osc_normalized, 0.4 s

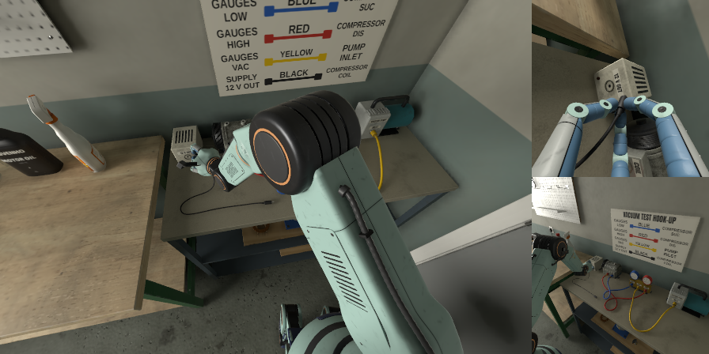R 525 496 105, 62 66 -42, 78 -44 45, 9, tips 0 -12 145, 12 7 145, -10 6 145. Base. Camera 45 214 667, 58 3 -82, 6 -100 0

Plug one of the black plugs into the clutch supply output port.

[-0.146, 0.123, -0.140, 0.059, -0.077, -0.437, 1.00, 0.000, 0.012, -0.006, -0.013, -0.007, -0.013, 0.019, -0.013, -0.013, 0.000, 0.000, 0.000]
